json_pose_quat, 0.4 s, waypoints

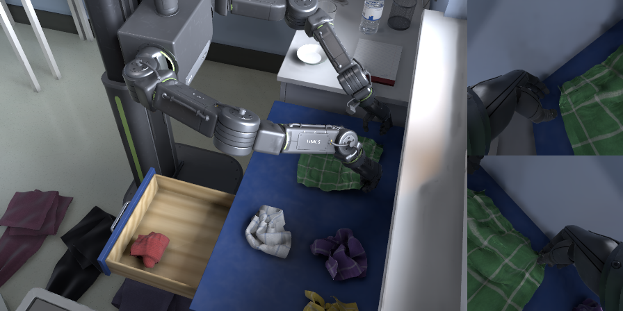R 681 -150 158, 0 0 -100, 99 13 0, 0, tips 12 33 106, 16 44 106, 5 42 107, -11 38 102, -23 40 91. L 678 58 160, 0 0 -100, -100 -8 0, 32, tips 13 -17 104, 18 -61 105, 3 -61 105, -11 -62 102, -23 -63 92. Base. Camera 606 -992 1217, -23 60 -77, 95 32 -3
{"right": {"position": [0.681, -0.150, 0.158], "rotation": [0.002, -0.658, -0.753, 0.001], "gripper": 0.000, "thumb": [0.012, 0.033, 0.106], "index": [0.016, 0.044, 0.106], "middle": [0.005, 0.042, 0.107], "ring": [-0.011, 0.038, 0.102], "little": [-0.023, 0.040, 0.091]}, "left": {"position": [0.678, 0.058, 0.160], "rotation": [0.001, 0.735, -0.678, 0.002], "gripper": 0.032, "thumb": [0.013, -0.017, 0.104], "index": [0.018, -0.061, 0.105], "middle": [0.003, -0.061, 0.105], "ring": [-0.011, -0.062, 0.102], "little": [-0.023, -0.063, 0.092]}, "base": [0.000, 0.000, 0.000]}

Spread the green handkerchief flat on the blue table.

{"right": {"thumb": [0.015, 0.062, 0.094], "index": [0.016, 0.028, 0.100], "middle": [0.004, 0.032, 0.102], "ring": [-0.011, 0.039, 0.102]}, "left": {"position": [0.683, 0.055, 0.159], "rotation": [0.001, 0.734, -0.680, 0.001], "gripper": 0.030, "thumb": [0.013, -0.021, 0.104], "index": [0.018, -0.060, 0.105], "middle": [0.003, -0.060, 0.105], "ring": [-0.011, -0.060, 0.102], "little": [-0.023, -0.061, 0.092]}}
